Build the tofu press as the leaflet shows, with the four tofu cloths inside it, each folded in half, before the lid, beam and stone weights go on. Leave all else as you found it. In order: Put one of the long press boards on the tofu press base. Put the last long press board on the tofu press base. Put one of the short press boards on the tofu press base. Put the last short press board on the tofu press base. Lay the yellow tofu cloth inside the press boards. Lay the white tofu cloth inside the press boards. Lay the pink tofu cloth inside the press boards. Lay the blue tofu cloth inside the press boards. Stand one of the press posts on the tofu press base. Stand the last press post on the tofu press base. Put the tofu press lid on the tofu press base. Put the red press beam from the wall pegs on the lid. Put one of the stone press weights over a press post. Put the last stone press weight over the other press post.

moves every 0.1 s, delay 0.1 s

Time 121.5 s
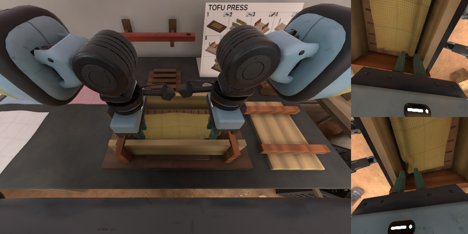C555 R526581290501600494499506600024e603527286 L476582291501600500500500400022e399525286 E500555

R500515499 L500515500
R500514499 L500515500
R500514499e501503500 L500515500
R500513499e501502500 L500513500
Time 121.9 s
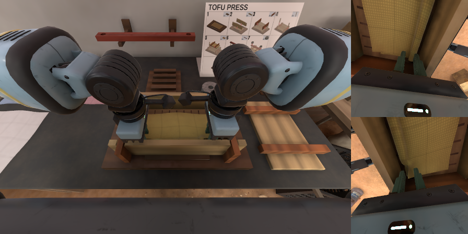C555 R526588289501600494499506600024e603530287 L476589290501600500500500400022e399528286 E500555

R500510499e499506501 L500511499
R500506499e499506501 L499510499
Re500501500
R500500501 L500501501
